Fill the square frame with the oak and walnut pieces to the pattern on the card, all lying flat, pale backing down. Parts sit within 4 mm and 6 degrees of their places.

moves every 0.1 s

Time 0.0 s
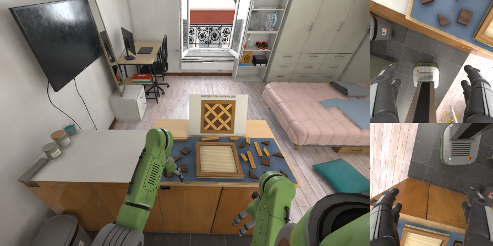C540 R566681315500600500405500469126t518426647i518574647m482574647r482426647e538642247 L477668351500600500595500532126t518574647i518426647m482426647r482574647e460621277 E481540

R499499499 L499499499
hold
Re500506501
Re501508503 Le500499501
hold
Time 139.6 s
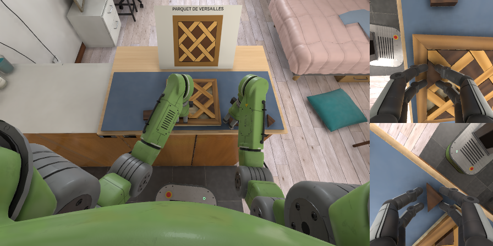C564 R556681337500600500422500438032t518476646i518524647m482524647r482476647e550639263 L495676342500599511500489599011t519513646i518486646m482485646r482516647e459628268 E505564

hold
hold
Ri500499500r500501500 Lt499492497i501513496m501512496r501486495
Rt500505500i500494500m500495500r500505500 L500499499t500496499i500506498m500506498r500493498
L500498499t500501500i500501500m500500501r500500501
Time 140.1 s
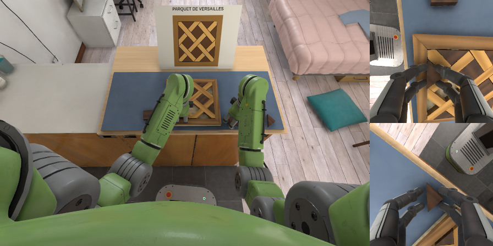C564 R556681337500600500422500438027t518478646i518521647m482522647r482478647e550639263 L495676342500599511500489599012t519513646i518486647m482484647r482517647e459628268 E505564

Rt500505500i500494500m500495500r500505500 Li500499500m500499500r500501500
Rt500505500i500494500m500495500r500505500 L500498499t500502500i500499500m500498500r500501500
Rt500505500i500494500m500495500r500505500 L500496499t500502499i500498499m500498499r500502499
Rt500505500i500494500m500495500r500505500 L498493499t500503499i500497499m500497499r500503499
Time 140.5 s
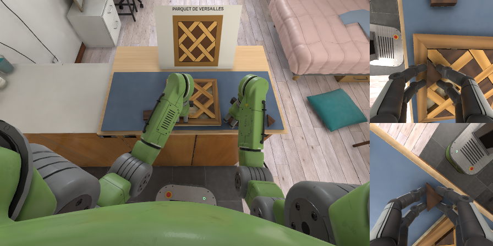C564 R556681337500600500422500438016t518484647i518515647m482517647r482483647e550639263 L495674342500599511500489599016t519516646i518484647m482482646r482519647e460627268 E505564

Rt500501500i500498499m500499500r500502500 L493491500499500500500t500510500i500490499m500491500r500509499
R499498499t500504498i500493497m500494497r500506497 L487491501t499514501i500486500m500486500r500513500
R499491499t500507497i500488495m500488495r500511495 L480494502498499500500t499518501i500482500m500483500r500516500
R499483501t500509496i500486494m500486494r500514494 L473497502498498500500i500486500
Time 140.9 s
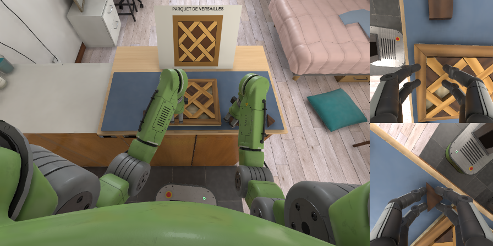C564 R556678337500600500422500438013t518485646i518514647m482516646r482485646e550638263 L488672343500600509499491600048t518533647i518468646m482467646r482533647e458626268 E505564

R495478509500504500500m500487495r500513495 L468499503498497500500t500508500
R488478520500509501500 L466500503497497500500m500497500
R481483534499515502500e497481534 L465500504497498500500e496499502
R475491545499520503500 L465499505498498501500e494496503
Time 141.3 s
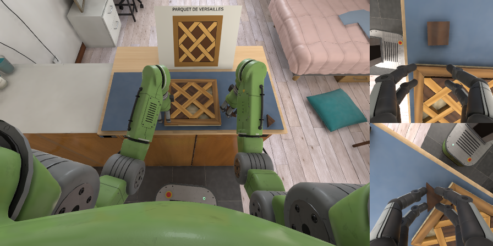C564 R550672348498600499413498451013t518485646i518514646m482515646r482485646e550634273 L474672345501600505495495600059t518538647i518462646m482463646r482537647e455626268 E505564

R471496553499524504500 L465499505498498501500
R470499555499526504500 L465501504497498500500
R471497553500525504500 L468503503497498500500
R474498547500522504500 L472507502498498501500
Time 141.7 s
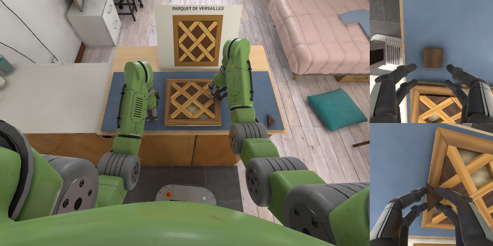C564 R538671370492600498401492485013t518485646i518514646m482515646r482485646e547624293 L460672346501600501492499600059t518538647i518462646m482463646r482537647e453624269 E505564

R480502535501517503500 L478508501499498501500
R486505523501512502500 L485509501
R493505511 L493506499
R498501504502502501500
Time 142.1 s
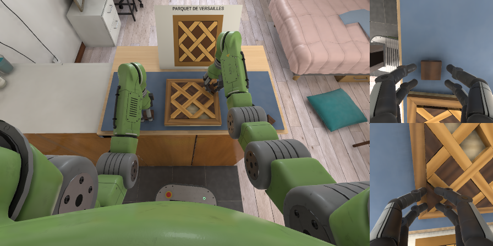C564 R533672380490599499401490499013t518485646i518513646m482515646r482485646e545617303 L455676347500600500491500600059t518538647i518462646m482463646r482537647e451625270 E505564

R501500499
L501499499
hold
R500501499 L500502499
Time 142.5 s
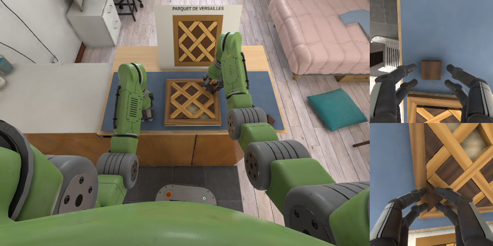C564 R533672380490599500401490499013t518485646i518513646m482515646r482485646e544617303 L455676347500600500491500600059t518538647i518462646m482463646r482537647e451625270 E505564

R500502499 L500504499
R501502498 L500505499
R501502498 L501505499
R501502498 L501505499500500500500
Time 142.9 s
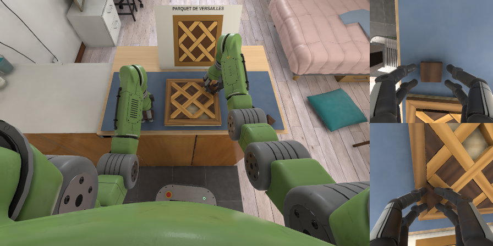C564 R533674379490599500401490499013t518485646i518513646m482515646r482485646e545618302 L455678347500600500491500600059t518538647i518462646m482463646r482537647e451625270 E505564

R500502499 L500505499
R500502499 L500505499
R498502499 L500505499
R498501499500501500500
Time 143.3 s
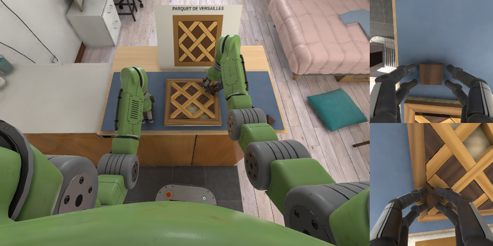C564 R533675379490599500401490499013t518485646i518513646m482515646r482485646e544618302 L455680347500600500491500600059t518538647i518462646m482463646r482537647e451626270 E505564

R499501499
R500501499
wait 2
Ri500489495m500489496r500511496 Lt500499500i500501500m500501500r500499500
R501498499t500504499i500495499m500495499r500505499 Lt500495500i500505500m500505500r500495500
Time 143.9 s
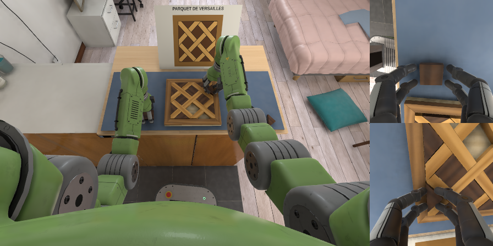C564 R532676380490599500401490500013t518485646i518514646m482515646r482485646e544618302 L455680347500600500491500600058t518537647i518463646m482463646r482537647e451626270 E505564

R501497499t500499500i500501500m500501500r500499500
Lt500495500i500505500m500505500r500495500
R500496498t500498500i500501500m500501500r500498500 Lt500495500i500505500m500505500r500495500
R501493497t500498500i500502500m500502500r500498500 Lt500495500i500505500m500505500r500495500
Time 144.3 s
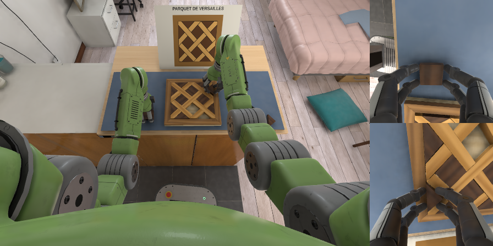C564 R533674379490599500401490500017t518483646i518515647m482517646r482482646e544618302 L455680347500600500491500600047t518531647i518468646m482468647r482532647e451626270 E505564

R508490494t500496500i500504500m500504500r500496500 Lt500499500i500501500m500500501r500499500
R518490488500501499500t500494500i500509500m500507500r500494500 L500498499t500497499i500505499m500505499r500495499
R529494481500502499500i500507500m500505500 L500491499t500493498i500510498m500511497r500490497
R538498475499502498500 L502483499500499500500t500490498i500514497m500515496r500486497
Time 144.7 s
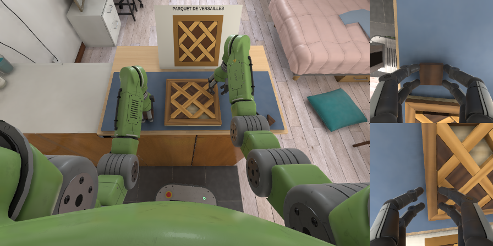C564 R542671374491600501400491502030t518477647i518523647m482523646r482477647e547621298 L455678347500600500491500600045t518530646i518469646m482469646r482530646e451626270 E505564

R546500471499502498500 L510478500500496500500
R550500469499503498500 L521478501500493500500t500491498
R551500468499503498500 L534484503500488500500r500487497
R551500469499503497500 L544491505500484500500
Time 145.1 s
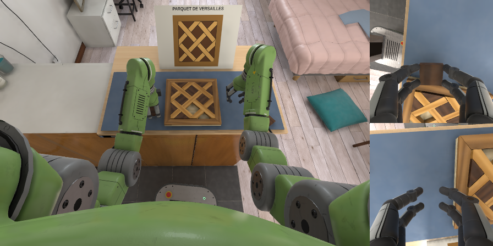C564 R562671361493600501400493506032t518476647i518524647m482523646r482476647e555628288 L465671348500600500477500597044t518530647i518469646m482470646r482530646e453624272 E505564

R551500469499503497500 L551496506500481500500
R550500469499503497500 L555498507500479500500
R550500468499503497500 L557499506500479499500
R550500469499503497500 L557499506500479499500
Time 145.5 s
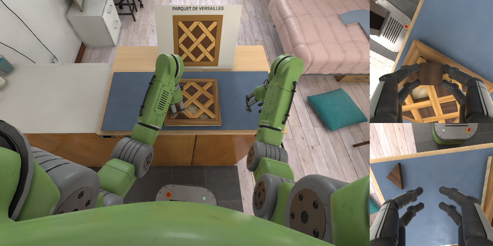C564 R583671348497600501401497510032t518476647i518524647m482523646r482476647e561631279 L489670351499600500449500586044t518530647i518469646m482470646r482530646e461624279 E505564

R546504471499503498500 L552499505500480499500
R541507474499503498500 L546500505501482499500
R531510479499502498500 L535504503501487499500
R520509486499501498500 L523506502500491499500
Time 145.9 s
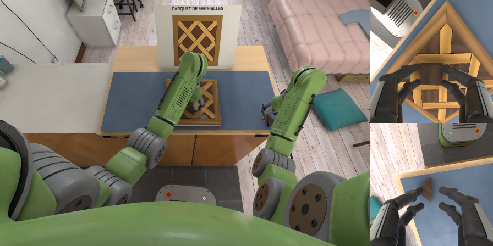C564 R598675339499600500401499514032t518476647i518524647m482523646r482476647e565633273 L506671353499600500431500572044t518530647i518469646m482470646r482530646e469623286 E505564

R509505493 L510504501500495499500
R502501497 L502501500
hold
hold
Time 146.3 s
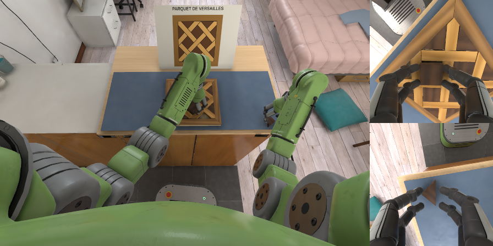C564 R600676338500600500401500514032t518476647i518524647m482523646r482476647e565634272 L508672353500600500429500570044t518530647i518469646m482470646r482530646e471623287 E505564

hold
hold
hold
L498499500
hold
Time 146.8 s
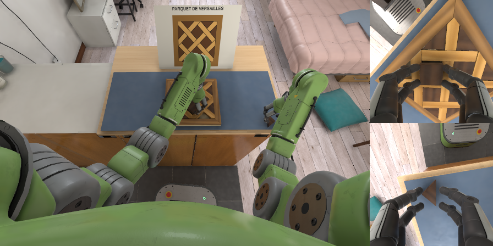C564 R600676338500600500401500514032t518476647i518524647m482523646r482476647e565634272 L508672353500600500429500570044t518530647i518469646m482470646r482530646e471623287 E505564

L498499499
hold
hold
R499500499 L499500499
R499502499 L499501499
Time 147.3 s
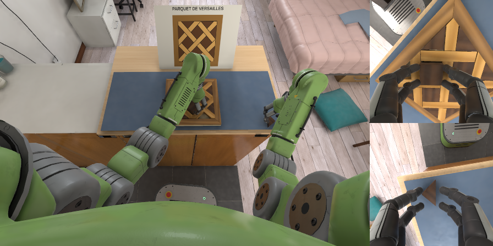C564 R600676338500600500401500514032t518476647i518524647m482523646r482476647e565634272 L508672353500600500429500570044t518530647i518469646m482470646r482530646e471623287 E505564

R499504499 L499502499
R499505500 L499502499
R499505500 L499502499
R499505499 L499501499
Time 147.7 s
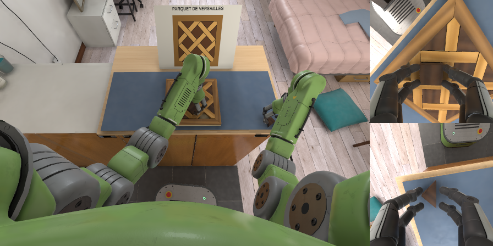C564 R600678338500600500401500514032t518476647i518524647m482523646r482476647e565634272 L508674353500600500429500570044t518530647i518469646m482470646r482530646e471624287 E505564

R499504499 L499501499
R499504499 L499501499
R499504499 L498502500
L498501500500501500500
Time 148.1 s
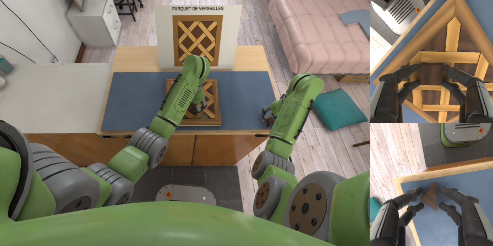C564 R600681338500600500401500514032t518476647i518524647m482523646r482476647e565635271 L508674353500600500429500570044t518530647i518469646m482470646r482530646e470624287 E505564

R499500499 L499501499
hold
hold
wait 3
R498499499
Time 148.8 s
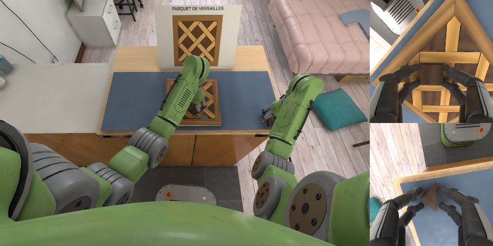C564 R600681338500600500401500514032t518476647i518524647m482523646r482476647e565635271 L508675353500600500429500571044t518530647i518469646m482470646r482530646e471624287 E505564

hold
hold
R499498500
hold
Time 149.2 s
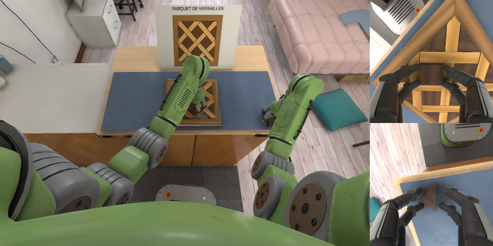C564 R600681338500600500401500514032t518476647i518524647m482523646r482476647e565635271 L508675353500600500429500571044t518530647i518469646m482470646r482530646e471624287 E505564

Rt500502500i500497500m500498500r500502500 Lt500493498i500511498m500511498r500490498
Rt500505500i500494500m500495500r500505500 Lt500497499i500504499m500504499r500496499
L499498499t500501500i500499500m500499500r500501500
Rt500505500i500494500m500495500r500505500 Lt500501500m500499500r500501500
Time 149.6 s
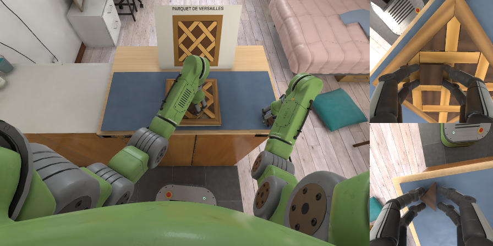C564 R600681338500600500401500514022t518481646i518519647m482519646r482480647e565635271 L508675353500600500429500571047t518531647i518468646m482468646r482531646e471624287 E505564

Rt500505500i500494500m500495500r500505500 L499498499t500502500i500498500m500498500r500502500
Rt500505500i500494500m500495500r500505500 L499496499t500502500i500498500m500498500r500502500
Rt500505500i500494500m500495500r500505500 L498493500t500505500i500495500m500496500r500504500
Rt500502499i500496498m500497499r500503499 L492486500t500504500i500497500r500504500
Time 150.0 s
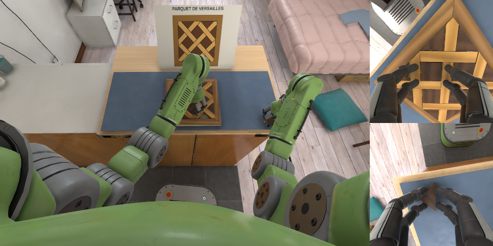C564 R600681338500600500401500514015t519484647i518515648m482516647r482484647e565635271 L507673353500600500429500571054t518535647i518465646m482465646r482534646e471624287 E505564

R499498499t500505498i500491496m500493497r500508497 L485480501
R499492499t500508496i500486494m500488495r500512495 L475479502i500499500
R498484499t500509496i500486494m500487494r500513494 L467482503
R489478499501494500500m500488495 L461489503
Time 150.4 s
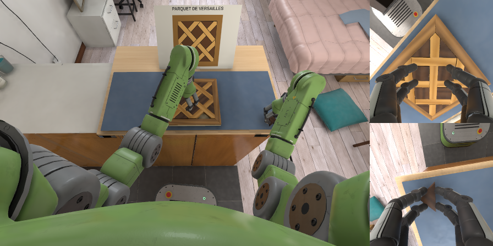C564 R600676338500600500401500513013t519485646i518514646m482515646r482485646e565634272 L496665355500600500429500571056t518536646i518464646m482464646r482536646e466621286 E505564

R476477500501486500500 L457496503
R461483500501476499500 L456499504
R448490501501468499500 L456500504
R438496502502462499500 L456500504
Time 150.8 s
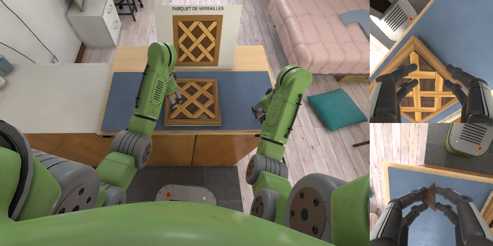C564 R582670339501600503403502475013t519485646i518514646m482515646r482485646e559634269 L478664357500600500430501571057t518536646i518464646m482464646r482536646e460621285 E505564

R433498502502459499500 L456500504
R431499501502457499500 L457500504
R431500501502457499500 L457500504
R431500502503457499500 L457499504
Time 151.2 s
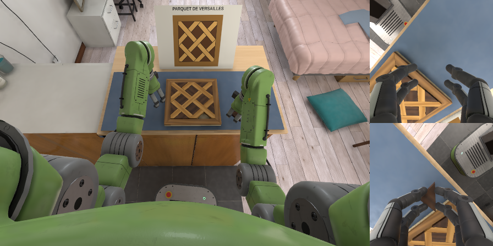C564 R553670340501600506437505423013t519485646i518514646m482515646r482485646e550635264 L460665359500600500429501571057t518536646i518464646m482464646r482536646e454621285 E505564

R432499502503458498500 L457499504
R436500501502460498500 L460499504e488495504
R443501501502464498500 L465500503e489495504
R456503501502473499500 L473499502e491497504
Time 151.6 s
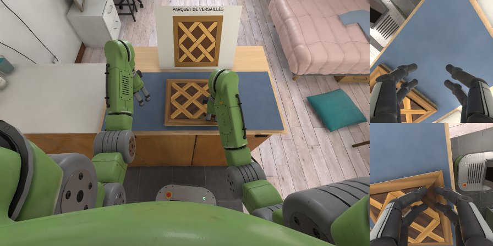C564 R527671341501600510487510401013t519485646i518514646m482515646r482485646e544634264 L444665361500600499429501571057t518536646i518464646m482464646r482536646e449620286 E505564

R471506500501482499500 L482500501e494499503
R485505500501490500500 L491498501e497498502
hold
hold
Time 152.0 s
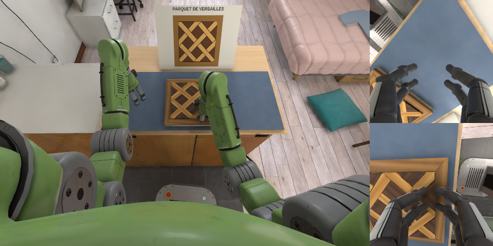C564 R522673341501599511500511401013t519485646i518514646m482515646r482485646e542635264 L440665361500600500429500571057t518536646i518464646m482464646r482536646e447619286 E505564

hold
hold
hold
L501500499
R502500500 L502500498
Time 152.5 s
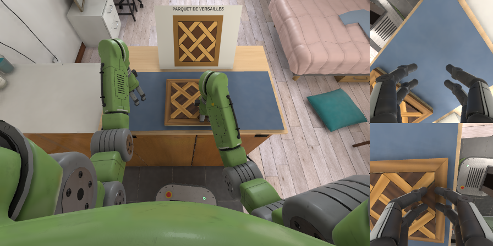C564 R522673341500599511500511401013t519485646i518514646m482515646r482485646e542635264 L441665361500600500429500571057t518536646i518464646m482464646r482536646e447619286 E505564

hold
hold
hold
R500500499 L500499499
R501502499
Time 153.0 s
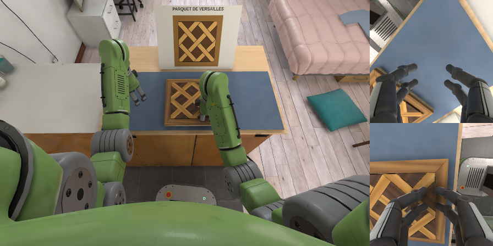C564 R522673342500599511500511401013t519485646i518514646m482515646r482485646e542635264 L441665361500600500429500571057t518536646i518464646m482464646r482536646e447619286 E505564

R501503499
R501503499
R500503499
R500503500
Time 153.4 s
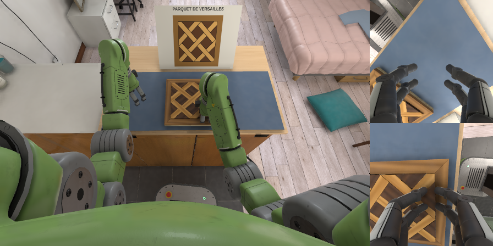C564 R522675342500599511500511401013t519485646i518514646m482515646r482485646e542635264 L441665361500600500429500571057t518536646i518464646m482464646r482536646e447619286 E505564

R500503501
hold
R501501500
hold
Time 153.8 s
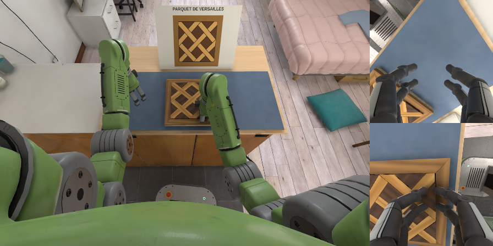C564 R522676342500599511499511401013t519485646i518514646m482515646r482485646e542636264 L441665361500600500429500571057t518536646i518464646m482464646r482536646e447619286 E505564

R501500499
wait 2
Rt499505498i501493497m501494498r501507498
R501499499t500501500i500499500m500499500r500501500
R501498499t500499500i500501500m500501500r500499500
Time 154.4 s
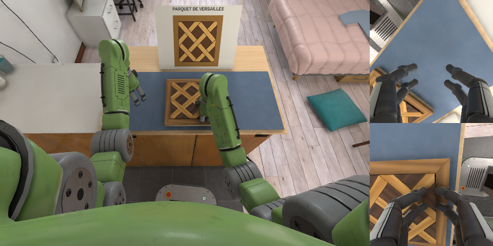C564 R522676342500599511499511401015t519485646i518515647m482516646r482484646e542636264 L441665361500600500429500571057t518536646i518464646m482464646r482536646e447619286 E505564

R501497499t500498500i500501500m500501500r500498500
R500495499t500498500i500502500m500502500r500498500
R502493500t500497500i500502500m500502500r500498500
R510486503t500496500i500504500m500504500r500496500
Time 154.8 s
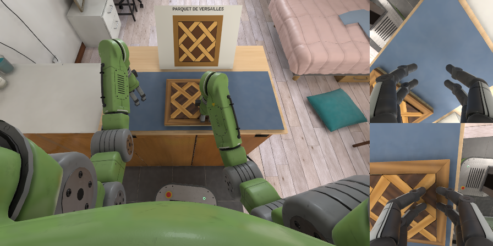C564 R523673342500599511500511401020t519482646i518518647m482518646r482481646e542635265 L441665361500600500429500571057t518536646i518464646m482464646r482536646e447619286 E505564

R520480506499500500500i500505500r500497500
R533478511498500500500m500503500
R544481516497500500500r500499500
R553488519497500500500t499499500r500499500
